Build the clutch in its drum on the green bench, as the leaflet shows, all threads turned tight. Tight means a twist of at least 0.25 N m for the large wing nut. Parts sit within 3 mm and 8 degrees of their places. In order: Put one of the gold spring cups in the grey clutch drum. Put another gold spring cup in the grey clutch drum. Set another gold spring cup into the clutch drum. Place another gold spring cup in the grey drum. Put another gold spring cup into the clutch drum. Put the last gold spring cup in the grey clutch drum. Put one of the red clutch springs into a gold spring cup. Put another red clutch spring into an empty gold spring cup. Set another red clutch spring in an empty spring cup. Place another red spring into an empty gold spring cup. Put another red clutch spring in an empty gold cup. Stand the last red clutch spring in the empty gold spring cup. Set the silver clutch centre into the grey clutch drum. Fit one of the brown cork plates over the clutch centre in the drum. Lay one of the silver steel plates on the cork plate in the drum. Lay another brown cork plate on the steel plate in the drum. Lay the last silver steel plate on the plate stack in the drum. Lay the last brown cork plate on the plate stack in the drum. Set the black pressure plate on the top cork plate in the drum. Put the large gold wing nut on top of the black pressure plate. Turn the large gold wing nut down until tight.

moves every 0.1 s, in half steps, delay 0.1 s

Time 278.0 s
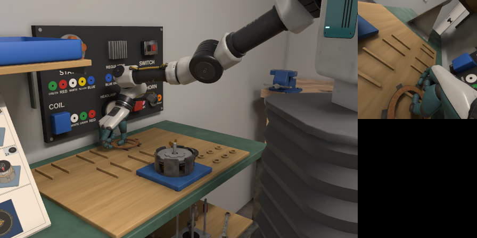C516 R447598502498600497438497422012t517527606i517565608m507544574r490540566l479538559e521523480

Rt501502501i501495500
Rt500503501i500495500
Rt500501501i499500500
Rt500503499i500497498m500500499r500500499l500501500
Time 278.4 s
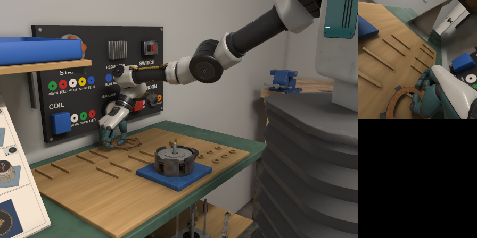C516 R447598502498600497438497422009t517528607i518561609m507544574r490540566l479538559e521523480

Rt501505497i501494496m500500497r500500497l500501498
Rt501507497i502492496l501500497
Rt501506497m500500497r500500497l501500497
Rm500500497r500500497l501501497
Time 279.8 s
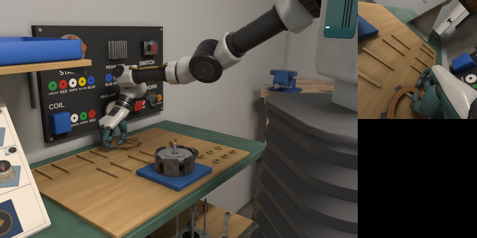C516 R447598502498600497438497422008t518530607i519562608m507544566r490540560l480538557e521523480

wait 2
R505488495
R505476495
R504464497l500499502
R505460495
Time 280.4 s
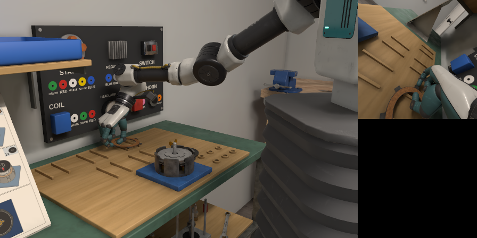C516 R447594502498600497438497422008t518530607i519561608m507544566r490540559l480537557e525526482

R505472495
R504486497l501499501
hold
Rl501499501
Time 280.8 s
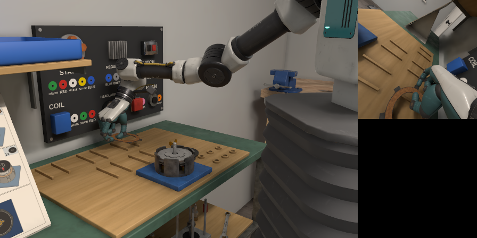C516 R447591502498600497438496422008t518530608i519561608m507544566r490540559l480536559e527526484

R505494495
R514490488502508498500
R523484476503518495500
R531478465505524493500
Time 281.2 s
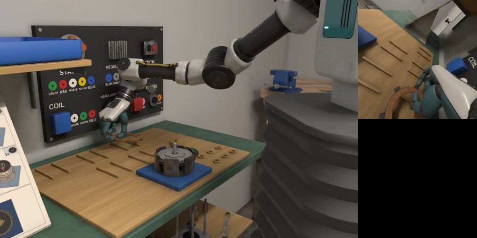C516 R449590499500600498433499426008t518530608i519561608m507544566r490540559l480535559e535530486

R536474458505528491500
R540474454505530491500
R539474450504532489500
R541472449504534489500
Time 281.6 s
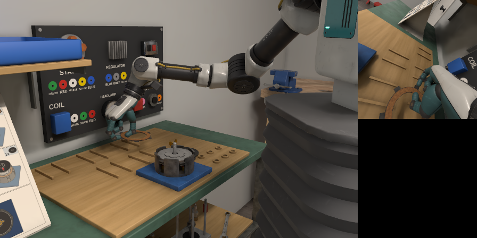C516 R457585491507600502419506442008t518530608i519561608m507544566r490540559l480535559e551534493

R541472447504534489500
R541472449502534490500
R539472452502534490500
R539474452502536488500
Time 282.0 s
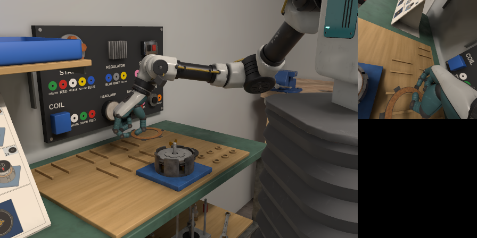C516 R466580480514599502408514465008t518530608i519561608m507544566r490540559l480535559e561534495

R539474452500536488500
R539474452500534488500
R539474452500534488500
R539474452498534486500
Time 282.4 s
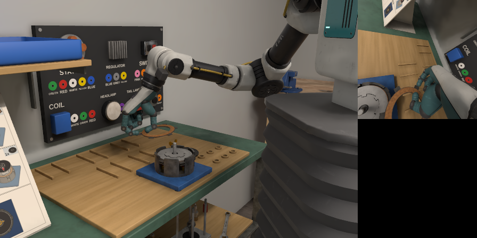C516 R476575470523597498403522490008t518530608i519561608m507544566r490540559l480535559e565538492

R540474454498534486500
R536476456500530488500
R533480461501526490500
R524492470499520492500
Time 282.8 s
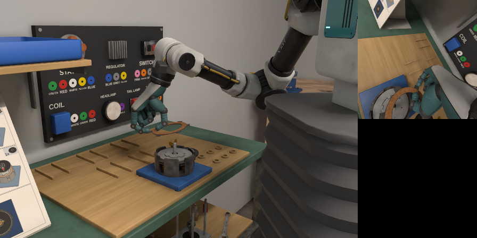C516 R484570461529595491405530512008t518530608i519561608m507544566r490540559l480535559e565546483

R515508480499514494500
R508528489
R503546493502502498500
R501546496
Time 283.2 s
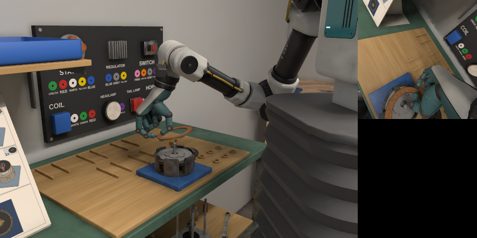C516 R486576459531594489407533518008t518530608i519561608m507544566r490540559l480535559e567551475

R499534496
R500518498
hold
hold
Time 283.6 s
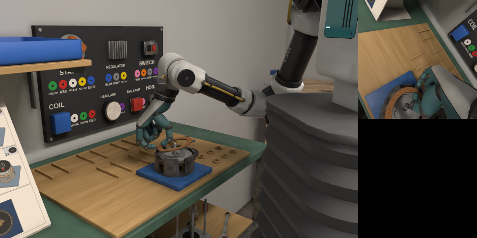C516 R486581459531594489407533518008t518530608i519561608m507544566r490540559l480535559e569553472

hold
hold
R499498496
R497498496
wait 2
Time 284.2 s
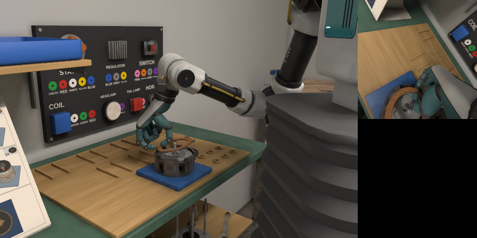C516 R486581459531594489407533518008t518530608i519561608m507544566r490540559l480535559e569553471

R498506498498500500500
R498514498496500501500
R498516498
R500512498
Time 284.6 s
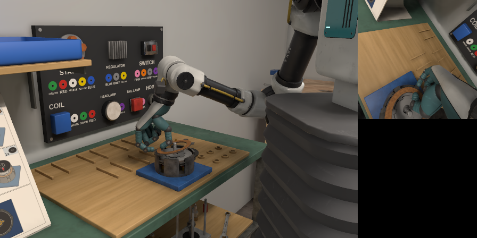C516 R486584459531594487407533517008t518530608i519561608m507544566r490540559l480535559e569553471

hold
R500500498
hold
hold
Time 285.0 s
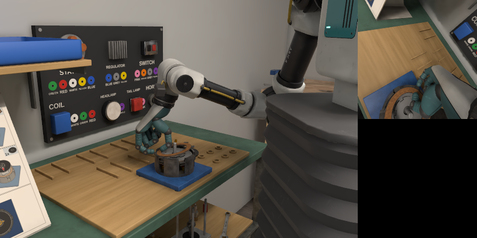C516 R486585459531594487407533517008t518529608i519561608m507544566r490540559l480535559e570553471

Rt500504498i501494498l501500501
Rt500501499i500498499l500500501
Rt500499500i500501500l500500499
Rt500496500i500504500l500500499
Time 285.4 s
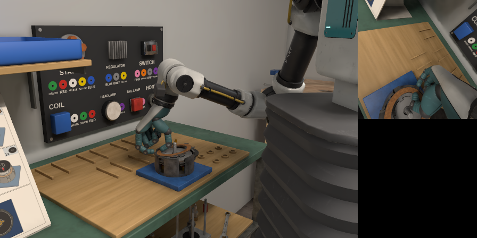C516 R486585459531594487407533517008t518529608i519561607m507544566r490540559l479535560e570553471

Rt499494500i499506500
Rt499497499i499506500m500500504r500500502l500502500
Ri499504500m500500506r500499503
Rt499499499i499502500m500500506r500500505
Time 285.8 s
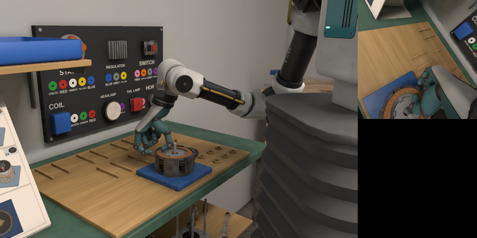C516 R485585459531594487407533517014t518526607i518568608m507543570r490540561l479537559e570554471

Rr500500504l500502500
Rm500500502r500501503
Rr500500502
Rt499498500l500501501
hold
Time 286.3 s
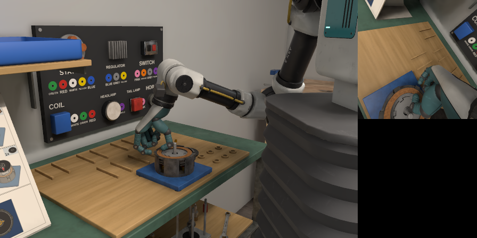C516 R485585459531594487407533517014t517526606i517568608m507543574r491540566l479539559e570554471

hold
R502484498
R502468498
R501460496
R499464496t501499501
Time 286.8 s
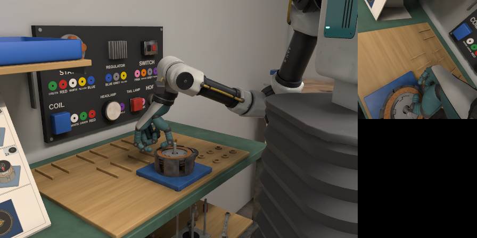C516 R486581459531594487407533518015t516525606i517568608m507543574r491540566l479539560e568552473

R500476498t501500500
Rt501501500
hold
hold
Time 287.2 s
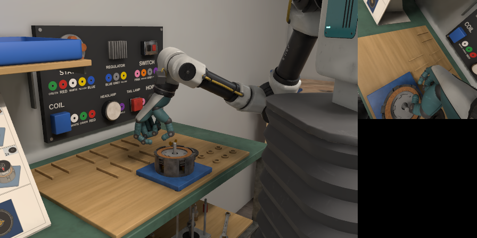C516 R486577459531594487407533518015t517525606i517568608m507543574r491540566l479539560e568551475

R508500487502490500500
R520502475502480502500
R533502465503472504500
R540504460505468503500
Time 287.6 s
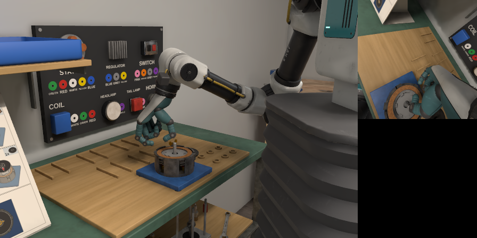C516 R489578456531595491406532509015t517526606i517568608m507543574r491540566l479539560e571553472

R542506457505464503500
R542506455505462503500
R540504458505464503500
R539504460503466504500
